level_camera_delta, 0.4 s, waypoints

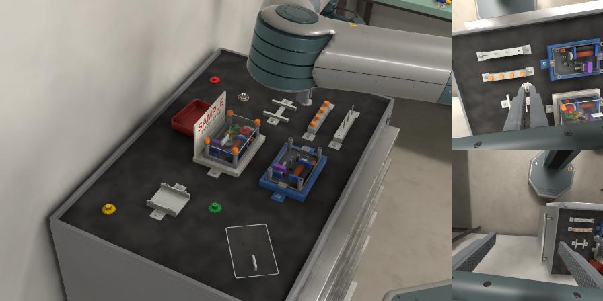R 431 442 1354, 0 100 0, -53 0 -85, 128. L 184 758 1052, 0 100 1, -45 0 -89, 8. Base. Camera 858, 2 66 75, 100 -3 0

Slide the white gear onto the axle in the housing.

R500500499500500500500 L469505380499500500497 B500500500
